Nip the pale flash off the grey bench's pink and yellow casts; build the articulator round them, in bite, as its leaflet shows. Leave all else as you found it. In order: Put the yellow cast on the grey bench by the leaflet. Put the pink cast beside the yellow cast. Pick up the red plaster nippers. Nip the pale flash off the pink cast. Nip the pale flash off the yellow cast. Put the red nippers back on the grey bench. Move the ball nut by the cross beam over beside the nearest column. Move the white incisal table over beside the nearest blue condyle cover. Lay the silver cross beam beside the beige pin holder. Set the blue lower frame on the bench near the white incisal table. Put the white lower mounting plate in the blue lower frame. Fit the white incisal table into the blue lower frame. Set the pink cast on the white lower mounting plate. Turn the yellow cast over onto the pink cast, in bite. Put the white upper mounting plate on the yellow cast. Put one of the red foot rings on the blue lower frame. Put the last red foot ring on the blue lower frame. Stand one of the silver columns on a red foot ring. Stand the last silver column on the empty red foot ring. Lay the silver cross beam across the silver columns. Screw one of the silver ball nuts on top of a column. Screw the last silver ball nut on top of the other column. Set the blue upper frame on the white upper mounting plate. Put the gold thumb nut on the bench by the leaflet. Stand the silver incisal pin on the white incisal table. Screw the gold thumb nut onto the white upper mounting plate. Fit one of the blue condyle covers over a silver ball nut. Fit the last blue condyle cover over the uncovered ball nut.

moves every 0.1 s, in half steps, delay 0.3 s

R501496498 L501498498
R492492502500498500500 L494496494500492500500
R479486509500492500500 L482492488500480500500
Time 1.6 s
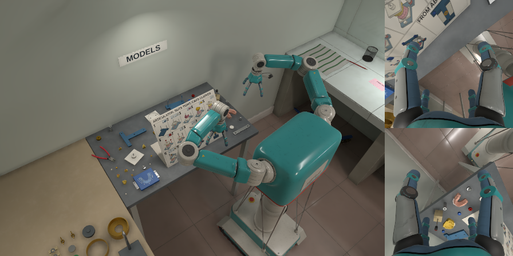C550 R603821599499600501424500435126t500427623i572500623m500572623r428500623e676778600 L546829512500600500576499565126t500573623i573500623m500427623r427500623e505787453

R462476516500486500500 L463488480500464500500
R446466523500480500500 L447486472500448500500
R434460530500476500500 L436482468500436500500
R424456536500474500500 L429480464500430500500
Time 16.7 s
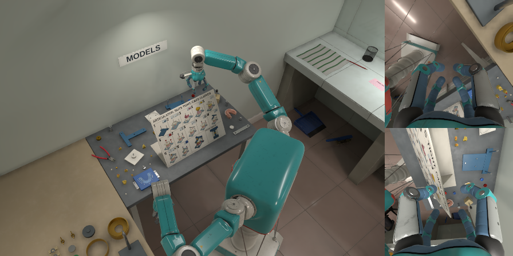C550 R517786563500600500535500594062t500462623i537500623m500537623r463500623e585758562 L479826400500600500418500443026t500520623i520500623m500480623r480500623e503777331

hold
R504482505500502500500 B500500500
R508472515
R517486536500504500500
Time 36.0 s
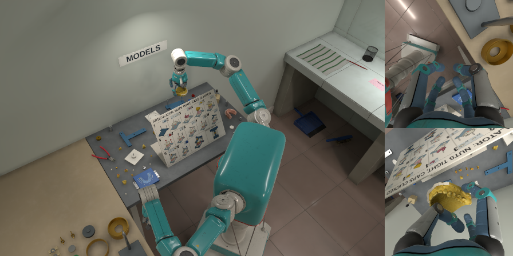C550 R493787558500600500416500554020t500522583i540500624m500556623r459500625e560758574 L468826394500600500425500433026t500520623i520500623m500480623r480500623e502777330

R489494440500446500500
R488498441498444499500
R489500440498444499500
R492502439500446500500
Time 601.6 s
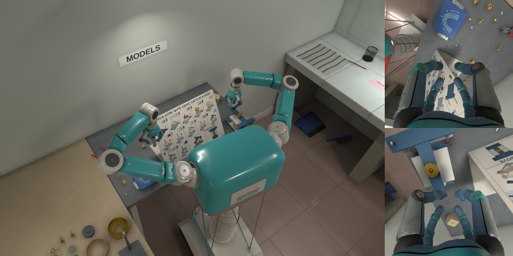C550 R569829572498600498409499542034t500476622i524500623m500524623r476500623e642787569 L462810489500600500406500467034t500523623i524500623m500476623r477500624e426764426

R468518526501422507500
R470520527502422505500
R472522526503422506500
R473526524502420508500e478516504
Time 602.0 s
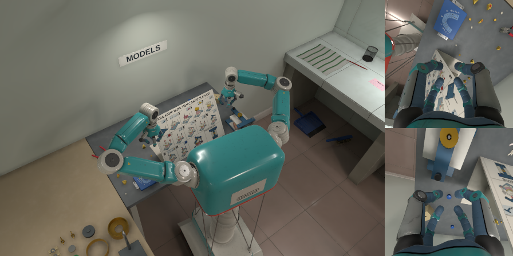C550 R562832579496600496401495485034t500476623i524500623m500524623r476500623e635792571 L462809489500600500406500467034t500523623i524500623m500476623r477500624e426764426

R474528522502422508500e473514504
R475530521502422508500e478518502
R479532518502424508500
R486534513503434506500
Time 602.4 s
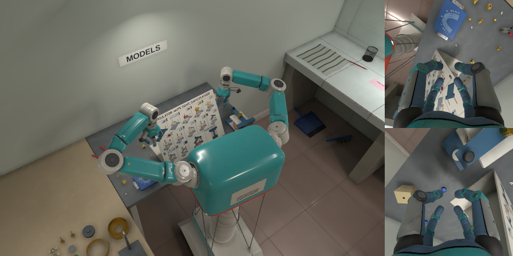C550 R555838585494600494427492432034t500476623i524500623m500524623r476500623e629796572 L462810489500600500406500467034t500523623i524500623m500476623r477500624e426764426

R491526509503446506500
R496520503502458505500
R499514502503470504500
R500508500501482503500
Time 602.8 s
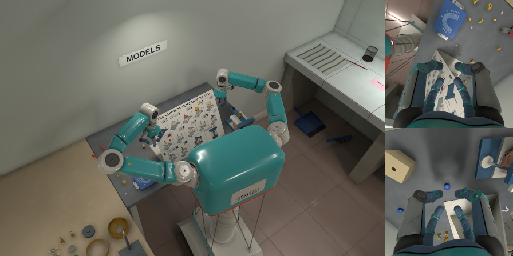C550 R551845589493599493473491404034t500476623i524500623m500524623r476500623e624801573 L462810489500600500406500467034t500523623i524500623m500476623r477500624e426764426

R499502497501492503500
hold
R501498498500500500500
hold
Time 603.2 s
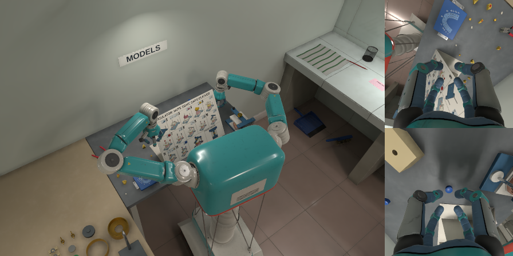C550 R550849590492599492497492400034t500476623i524500623m500524623r476500623e623803573 L462809489500600500406500467034t500523623i524500623m500476623r477500624e426764426

hold
hold
R499512497
R498528495
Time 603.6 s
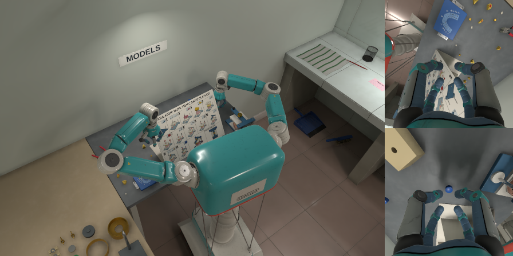C550 R550849590492599492498492400034t500476623i524500623m500524623r476500623e624804573 L462809489500600500406500467034t500523623i524500623m500476623r477500624e426764426

R497540494501498498500
R497542494
R497538494
R497530496
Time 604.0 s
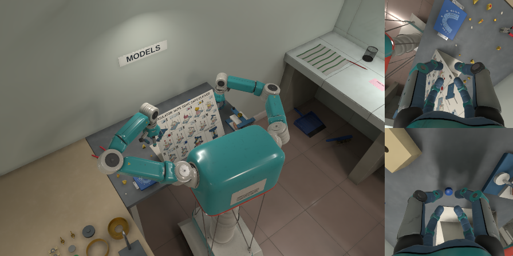C550 R549854589492599492498492400034t500476623i524500623m500524623r476500623e624805573 L462809489500600500406500467034t500523623i524500623m500476623r477500624e426764426

R498520499
R499512497
R501504498
R501500498
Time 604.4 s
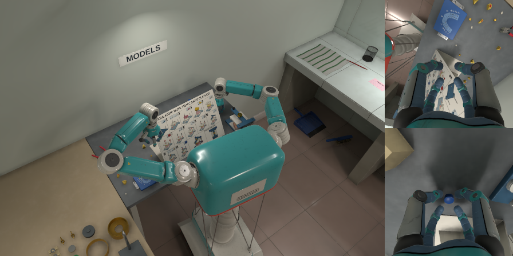C550 R548862588492599492499492400034t500476623i524500623m500524623r476500623e623810572 L462809489500600500406500467034t500523623i524500623m500476623r477500624e426764426

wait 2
Rt500504500i496500500m500496500r504500500
R503500499
R505500503502500496500t500504500i496500500r504500500
R511500506505500496500t500503499i496500499m500496499r504500499
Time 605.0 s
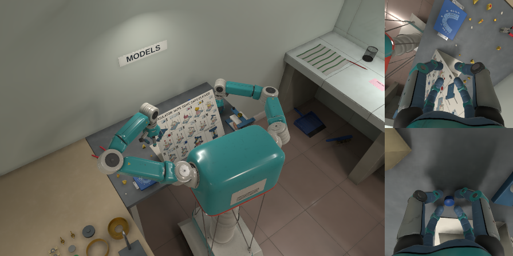C550 R548863588492599493499493400034t500476623i524500623m500523623r476500623e623811572 L462809489500600500406500467034t500523623i524500623m500476623r477500624e426764426

R511498508506500494500t500506497i491500496m500491496r509500496
R514498512507500492500t500506497i491500496m500491496r510500496
R512498511508500493500t500505498i493500497
R511498508507500495500m500496499r505500498
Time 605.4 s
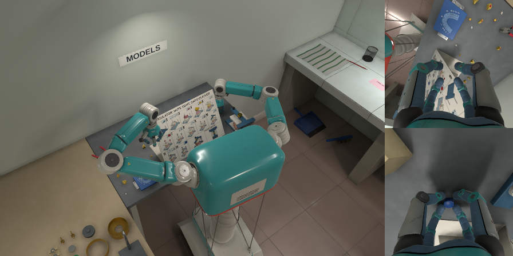C550 R550863590495600495499495400024t500482622i519500622m500519622r481500623e623810572 L462810489500600500406500467034t500523623i524500623m500476623r477500624e426764426

R509498505505500496500
R505502503
Rt500502500i496500499m500497499r503500499
R500502500t500501500i497500499m500498499r502500499
